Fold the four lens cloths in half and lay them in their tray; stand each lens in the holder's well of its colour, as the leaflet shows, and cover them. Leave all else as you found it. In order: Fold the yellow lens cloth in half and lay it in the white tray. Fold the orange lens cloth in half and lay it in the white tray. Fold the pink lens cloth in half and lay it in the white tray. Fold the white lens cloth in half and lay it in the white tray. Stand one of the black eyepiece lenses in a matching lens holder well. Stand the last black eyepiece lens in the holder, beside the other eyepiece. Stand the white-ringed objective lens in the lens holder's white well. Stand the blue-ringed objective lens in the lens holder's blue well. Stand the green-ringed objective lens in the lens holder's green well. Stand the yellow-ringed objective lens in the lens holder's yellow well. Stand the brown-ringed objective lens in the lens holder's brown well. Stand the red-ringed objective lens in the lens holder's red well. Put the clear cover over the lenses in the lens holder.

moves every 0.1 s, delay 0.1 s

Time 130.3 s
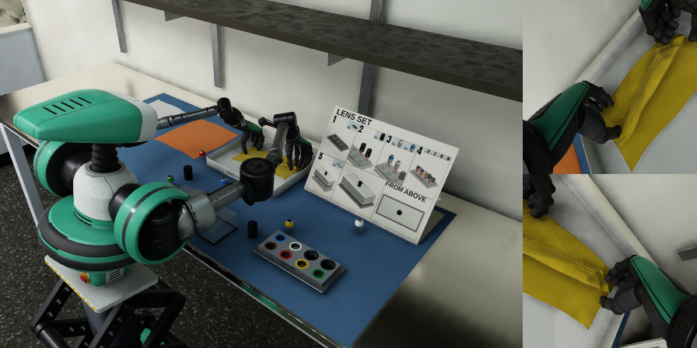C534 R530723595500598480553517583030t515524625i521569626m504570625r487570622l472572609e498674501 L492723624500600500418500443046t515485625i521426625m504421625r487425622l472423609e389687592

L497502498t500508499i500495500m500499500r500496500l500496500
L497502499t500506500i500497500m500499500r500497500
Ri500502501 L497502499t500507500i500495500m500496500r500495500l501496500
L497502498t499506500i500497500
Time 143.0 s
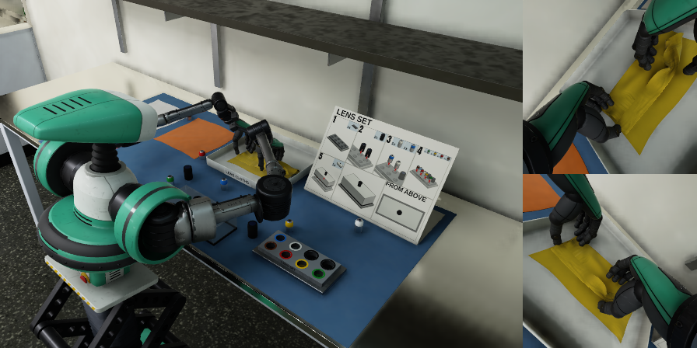C534 R504721593496600503542498591048t515515625i521579626m504578625r487579622l472581610e509678485 L484722620493599485412487455040t515481624i521426626m504425625r487425622l472423609e386687593

R499508501
R500505500
hold
hold
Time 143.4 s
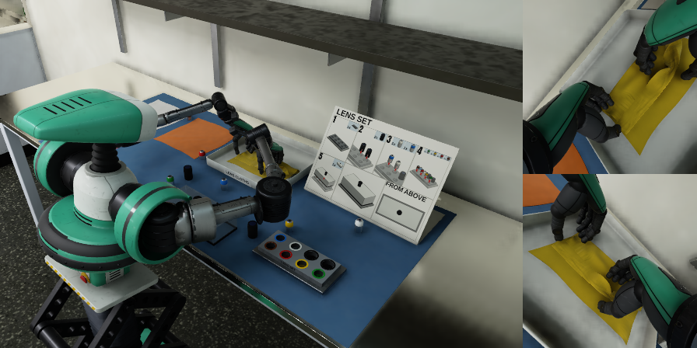C534 R504724593496600503542499591048t515515625i521579626m504578625r487579622l472581610e509679485 L484722620493599485412487455040t515481624i521426626m504426625r487425622l472423609e386687593

hold
R500501500502500500500
R500502500503500499500
hold
hold
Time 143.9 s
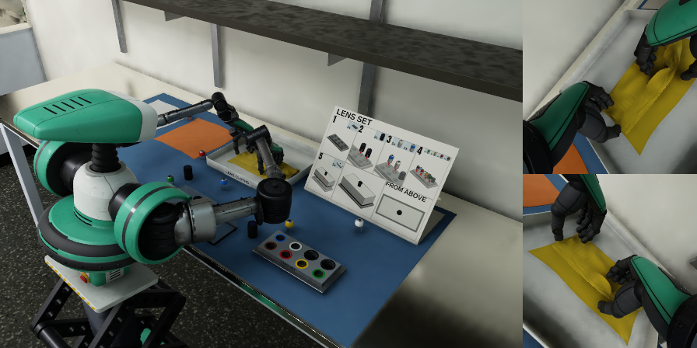C534 R504724593497600506542496591048t515515625i521579626m504578625r487579622l472581610e510679484 L484722620493599485412487455040t515481624i521426626m504426625r487425622l472423609e386687593

hold
Lm499497502
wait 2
R501501501t501499500
hold
Lm500496501
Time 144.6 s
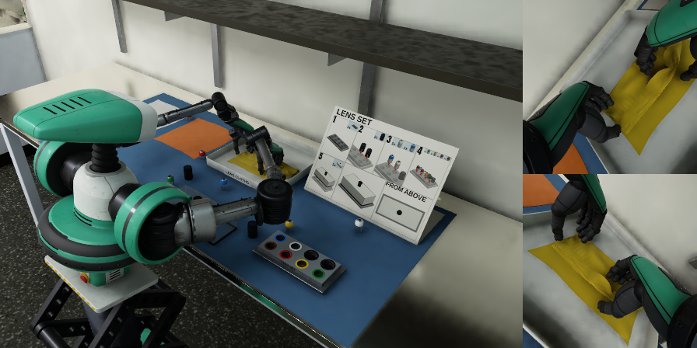C534 R504724593497600506542496591049t515515625i521579626m504578625r487579622l472581610e510679484 L484722620493599485412487455040t515481624i521426626m504426626r487425622l472423609e386687593

R500501500
hold
Rt500502500i500498500r500495500l500496500
R500501499501500500500t500507499i500496499m500498499r500493500l500493500
R499501498t500510499i500494499
R499501498m500497500 Lm500497501
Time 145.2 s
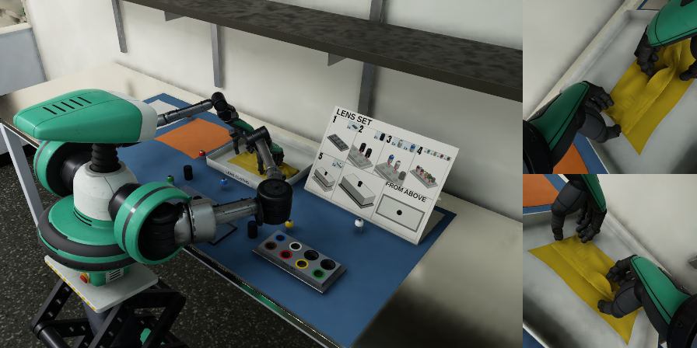C534 R504724593497600507542495591041t515520624i521575625m504577624r487573622l472575610e510680483 L484722620493599485412487455040t515481624i521426626m504425626r487425622l472423609e386687593

R499501498t500506500i500496500m500497501r500498500l500498500
Rt500498501i500500501m500499501r500501500l500501500
R499500498t500499501i500499501m500496501r500499500l500499500
R499501498t500502500i500499500m500499500r500496500l500496500
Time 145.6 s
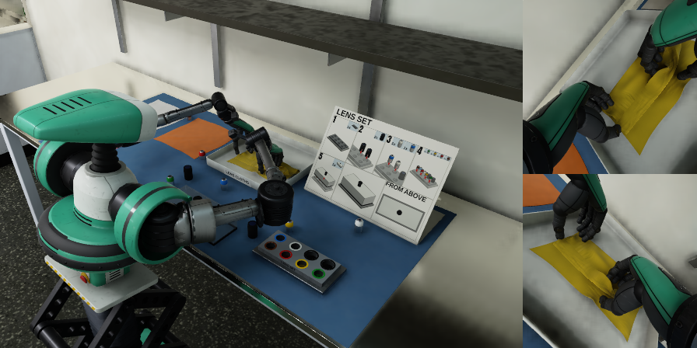C534 R504724592497600507542495591034t515524624i521572626m504574626r487572622l472574610e510680482 L484722620493599485412487455040t515481624i521426626m504426625r487425622l472423609e386687593

R499501498t500500501i500497500m500498500r500498500l500499500 Lm500497500
R499501498t499500500m500499500r500497500l500497500
R499501498t500504499i500496499m500497499r500496500l500496500
R499501498t500508498i500494499m500496499r500495500l500495500
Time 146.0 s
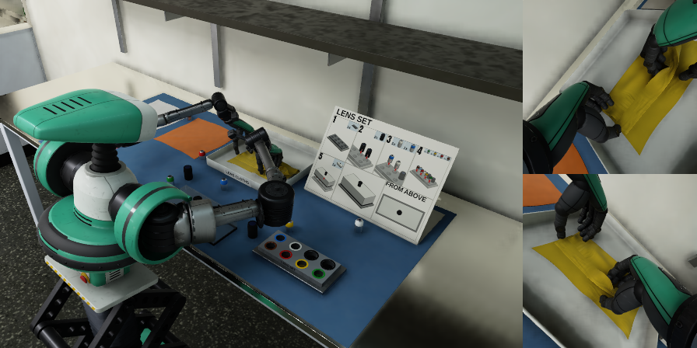C534 R503724591497600507542495591029t515527624i521569625m504572625r487568622l472570610e511680482 L484722620493599485412487455040t515481624i521426626m504425625r487425622l472423609e386687593

hold
R500500499m500498500l501498500 Lm500497502
Rt500503500i500498500m500498500r500498500l501498500
Rm500498500r500498500l500498500
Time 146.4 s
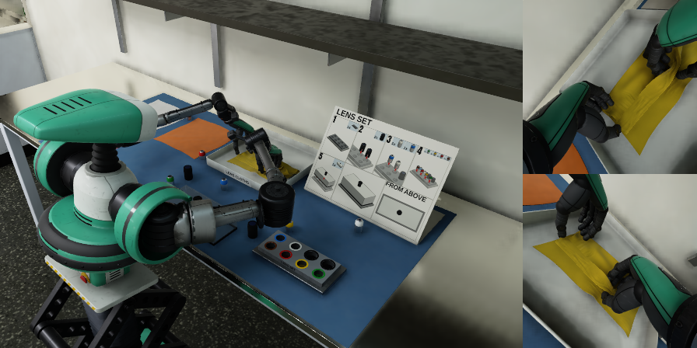C534 R503725590497600507542495591017t516534623i521564625m504568625r487564622l473566610e511680481 L484722620493599485412487455040t515481624i521426626m504426625r487425622l472423609e386687593

Rt500502500i500498500m500497500r500498500l500498500
Rt500500501i500499500r500497500l500497500
Rt500499501
Rt500498501r500497500l500498500
R500499501m500499500l500498500
Rt500498500
Rr500499500
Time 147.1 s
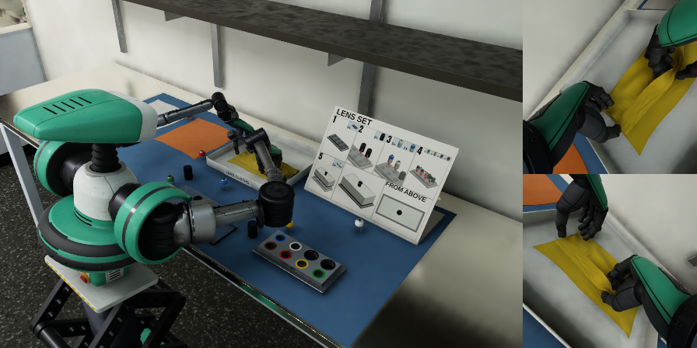C534 R503724591497600507542495591015t516533624i521562625m504565625r487560622l472562610e511680481 L484722620493599485412487455040t515481624i521426626m504426625r487425622l472423609e386687593

R500500500
Rt500499500
hold
R500499499t500499501i500501501r500501500l500501500
R499498499t500501501i500499501m500498501r500497500l500496500
R499498499t500504500i500496500m500496500r500494500l500494500
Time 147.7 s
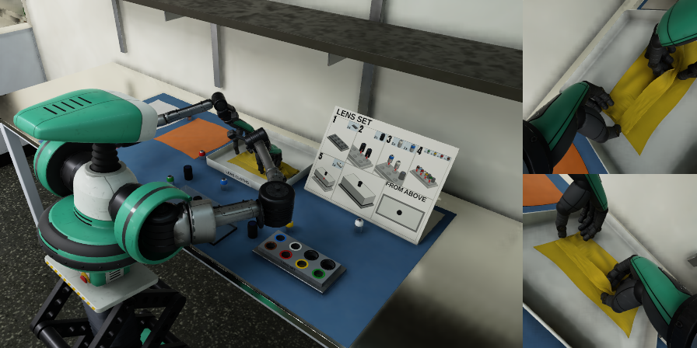C534 R503724590497600507542495591016t515532625i521562626m504564625r487558622l472559610e511679481 L484722620493599485412487455040t515481624i521426626m504426625r487425622l472423609e386687593

Rt500505500i500494500m500495500l500494500
R500499499t500505500i500494500m500495500r500494500l500494500
R500500499t500504500i500495500m500495500r500494500l500494500
R500500499t500505500i500494500m500495500r500494500l500494499
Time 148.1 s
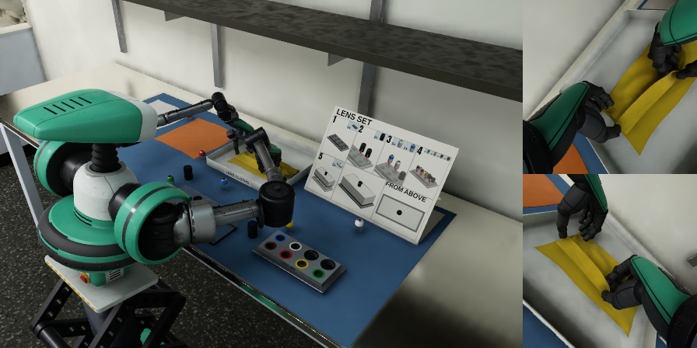C534 R502723590497600507542495591005t515537624i521556626m504558625r487551622l472552610e511679481 L484722620493599485412487455040t515481624i521426626m504426625r487425622l472423609e386687593

Rt500505500i500494500m500495500
Rt500505500i500494499m500495500
Rt500506500i500493498m500495500
Rt500507499m500495500
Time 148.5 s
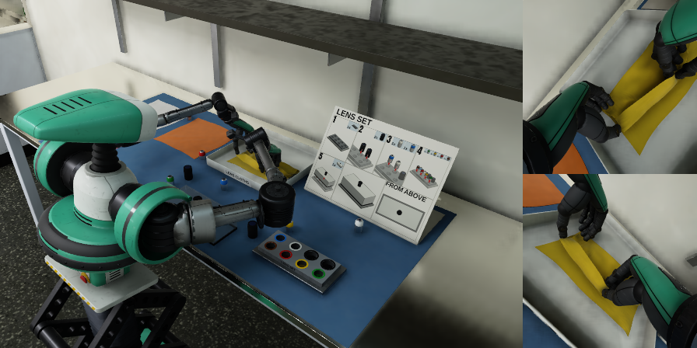C534 R502724590497600507542495591000t515539625i521553626m504552626r487547622l472549609e511679481 L484722620493599485412487455040t515481624i521426626m504426625r487425622l472423609e386687593

Rt500503499i500497499m500495500
Rt500508497i499494498m500498499
Rt501513496i499492497m500498498
Rt501514496i499492497m500498498
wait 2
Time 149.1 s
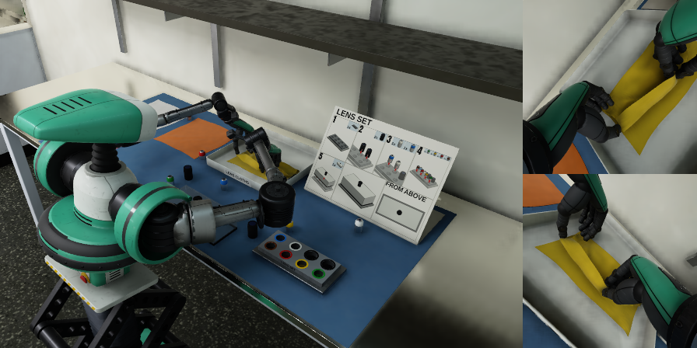C534 R503724590497600507542495591000t515541625i522552626m503551626r487547622l472549609e511679481 L484722620493599485412487455040t515481624i521426626m504426625r487425622l472423609e386687593

R500498500501500499500
R500495499502500499500
R499492498504500498500
R498490497505500498500
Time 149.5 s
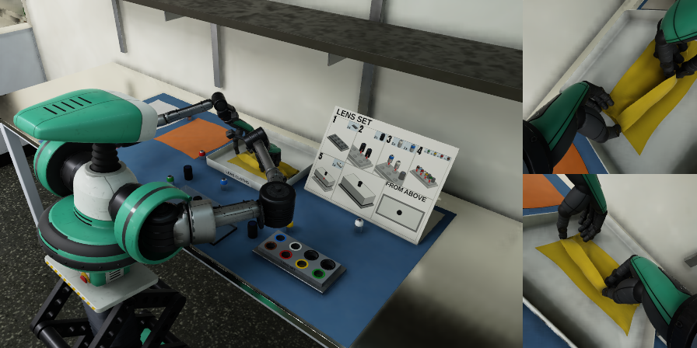C534 R502722590498600510542492591000t515541625i522552626m503551626r487547622l472549609e512679479 L484722620493599485412487455040t515481624i521426626m504426625r487425622l472423609e386687593

R498491496506500497500
R498492496506500497500
R498493495506501497500
R497494495506501497500
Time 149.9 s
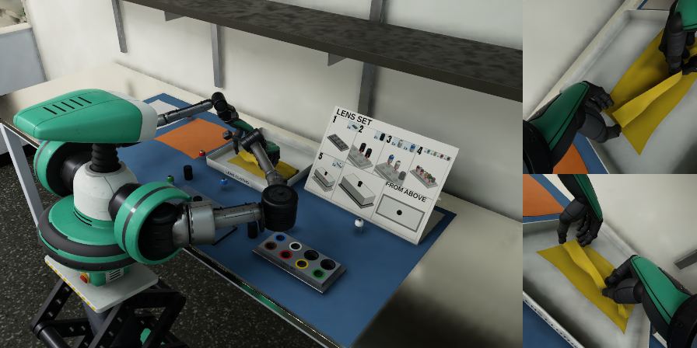C534 R502718588503598518542483589000t515541625i522552626m503551626r487547622l472549609e513679475 L484722620493599485412487455040t515481624i521426626m504426625r487425622l472423609e386687593

R497495494506502498500
R497496494505502498500
R497497495504502498500
R497499496503501498500
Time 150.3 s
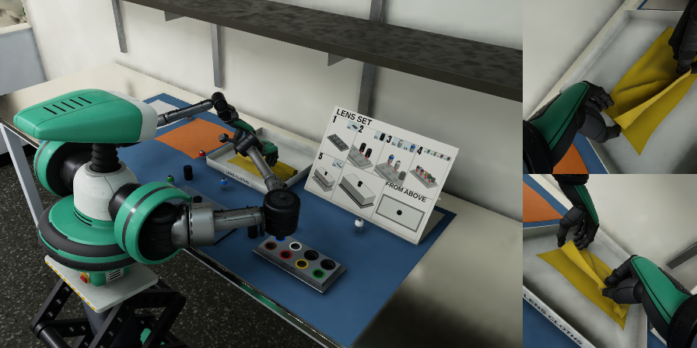C534 R500716586507596526543474586000t515541625i522552626m503551626r487547622l472549609e514680471 L484722620493599485412487455040t515481624i521426626m504426625r487425622l472423609e386687593

R498500498502501499500
R500500499
hold
hold
hold
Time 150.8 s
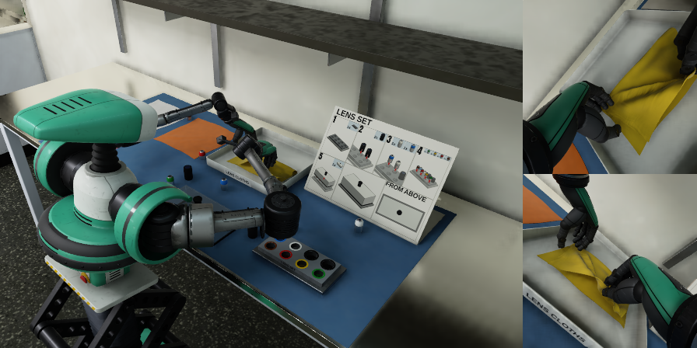C534 R500716586508596527544473586000t515541625i522552626m503551626r487547622l472549609e514680471 L484722620493599485412487455040t515481624i521426626m504426626r487425622l472423609e386687593

hold
Lm499497502
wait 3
Lm500496501
hold
hold
R498502500500501500500
R496504499499503500500 Lm500496501
R494506499498505499500
R493507500498506499500
